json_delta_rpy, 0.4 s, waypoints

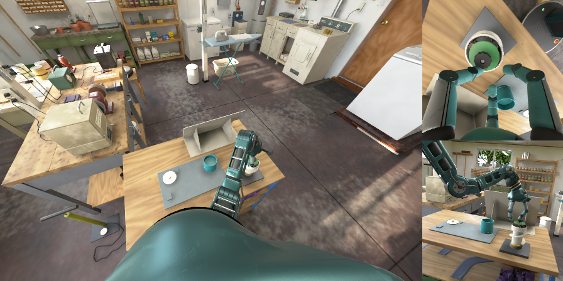R 456 -328 1024, 0 0 -100, -32 95 0, 43, tips 0 -29 152, 26 15 153, -26 15 152. Base. Camera 103 -19 1713, 60 -16 -78, -26 -97 0

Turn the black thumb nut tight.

{"arm": {"position": {"x": -4.8, "y": -17.3, "z": -0.4}, "rotation": {"roll": 0.0, "pitch": 0.0, "yaw": -0.2}, "grip": 0.31, "thumb": {"thumb_x": 0.0, "thumb_y": -3.2, "thumb_z": 0.9}, "index": {"index_x": -0.2, "index_y": 0.4, "index_z": 0.0}, "middle": {"middle_x": -0.7, "middle_y": 0.4, "middle_z": -0.1}}, "base": {"forward": -0.1, "left": 0.0, "turn_left": 0.0}}
